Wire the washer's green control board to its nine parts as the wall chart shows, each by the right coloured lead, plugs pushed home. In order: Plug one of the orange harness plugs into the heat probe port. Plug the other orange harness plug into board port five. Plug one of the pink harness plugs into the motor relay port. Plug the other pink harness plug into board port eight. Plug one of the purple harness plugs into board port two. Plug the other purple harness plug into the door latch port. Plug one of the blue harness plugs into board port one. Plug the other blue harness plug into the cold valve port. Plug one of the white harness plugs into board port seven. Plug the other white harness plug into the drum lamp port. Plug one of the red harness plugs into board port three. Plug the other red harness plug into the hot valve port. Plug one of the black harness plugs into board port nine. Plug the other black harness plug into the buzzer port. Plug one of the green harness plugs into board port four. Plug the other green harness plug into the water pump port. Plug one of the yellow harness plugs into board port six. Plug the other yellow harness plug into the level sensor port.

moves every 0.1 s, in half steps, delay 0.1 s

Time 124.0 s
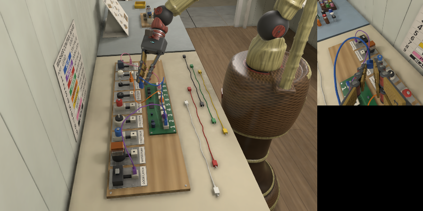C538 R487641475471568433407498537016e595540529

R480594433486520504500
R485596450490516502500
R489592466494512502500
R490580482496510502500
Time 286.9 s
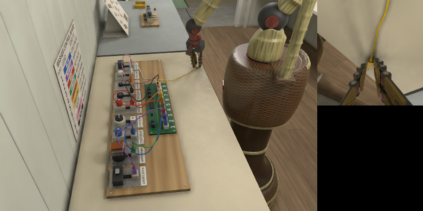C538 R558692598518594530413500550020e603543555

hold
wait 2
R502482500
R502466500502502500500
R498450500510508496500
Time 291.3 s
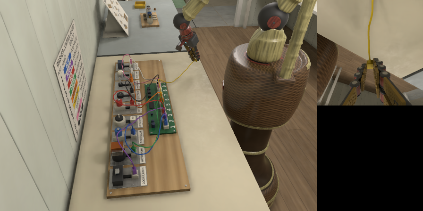C538 R553675591534589531427504568016e599541552

R458412439466500513500
R456416435464498515500
R454420433463496517500
R450426429463496519500
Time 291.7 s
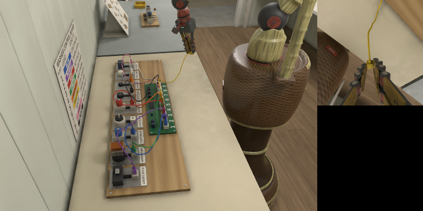C538 R544657577524597510425512565016e608530550

R448432424463496519500
R446440422463494521500
R444446418461494523500
R444452416461494525500
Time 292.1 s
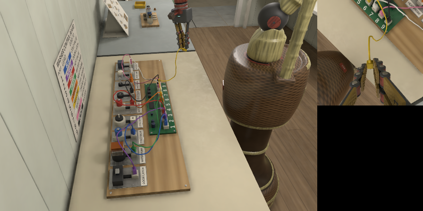C538 R532644561510599486420516558016e614525549

R442458414463494525500
R441464412465496527500
R439470410465496527500
R437478408467498527500
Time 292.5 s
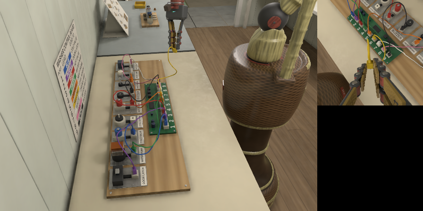C538 R520636542494593462415515550016e615524548

R437486406469500527500
R437494406469502527500
R437502406471504525500
R439510406475506523500
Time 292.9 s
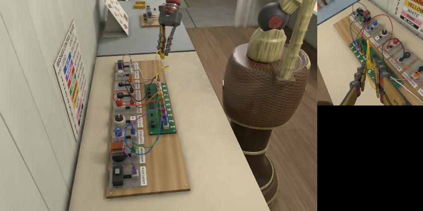C538 R506634522479580444412510547016e611527548

R439520406477508523500
R441530408479510521500e456532489
R445542412481510519500e444530484
R448556418486512516500e438534482
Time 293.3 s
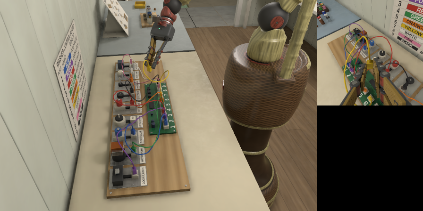C538 R493640501465567434414504550016e604533546

R454568425490514514500e435542476
R460578431492514512500e431544472
R466586441494512508500e425550470
R471590457496510506500e427554472
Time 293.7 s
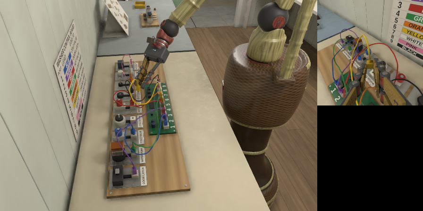C538 R482655485455559433418501557016e590540541

R477586469498508504500e437556474
R485574482
R490560492500504502500e456544487
R494538498e464528491
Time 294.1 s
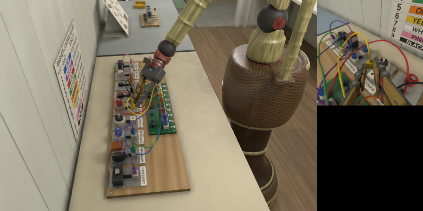C538 R477673478451557434420501560016e577551536

R496524502e472520493
R500514502e482514495
hold
hold
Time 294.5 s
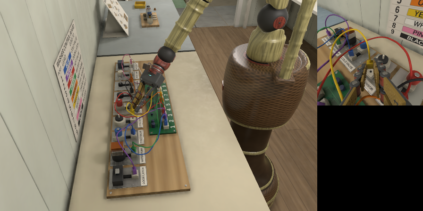C538 R476678478450557435421500561016e572554535

hold
hold
hold
R502494504
hold
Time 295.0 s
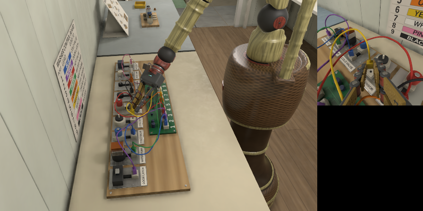C538 R476678478450557435421500561016e572554535

hold
hold
R502498500
R502502500
R502506500
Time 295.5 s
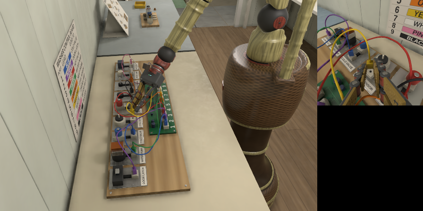C538 R476678478450557435421500561016e572554535

R502506502500500498500
R502506502
R502508502
R502508500
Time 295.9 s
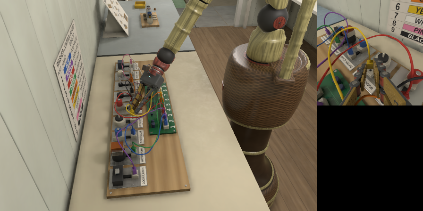C538 R476680478451558435421501561016e571555535

R502508500
R502508502
R504508502
R504508502
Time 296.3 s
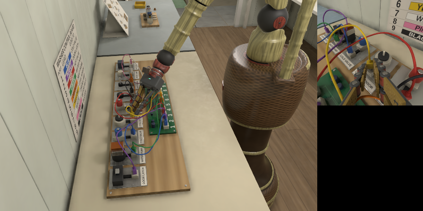C538 R476682478451558435420501561016e570557534

R504510502
R504512502
R506514502
R506518502
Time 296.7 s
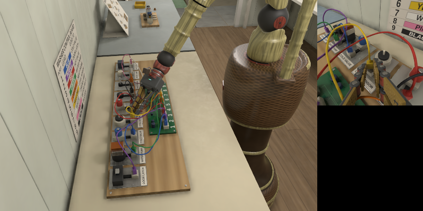C538 R476683478450557434420501561016e569559534

R506520502
R506520502
R506514500
R506512500
